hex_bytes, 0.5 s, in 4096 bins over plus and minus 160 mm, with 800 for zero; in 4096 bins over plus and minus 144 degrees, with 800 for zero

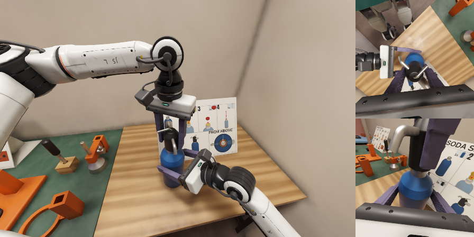R -31 414 283, -70 44 56, 62 0 78, 93. L -21 297 275, -1 100 -1, -92 0 39, 60. Base. Camera 542, 0 60 80, 100 0 0

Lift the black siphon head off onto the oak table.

8008008008008008005947F87FD80280180079EB1C800800800
